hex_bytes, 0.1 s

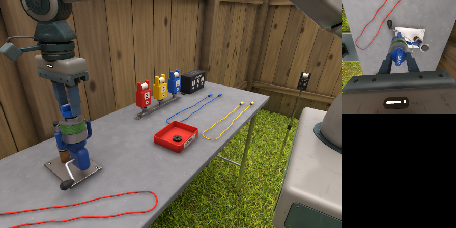R -236 221 460, 0 100 0, -87 0 50, 34. Camera 1181, 1 45 89, 100 -2 0

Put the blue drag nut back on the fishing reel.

8017FD80F800800800C80
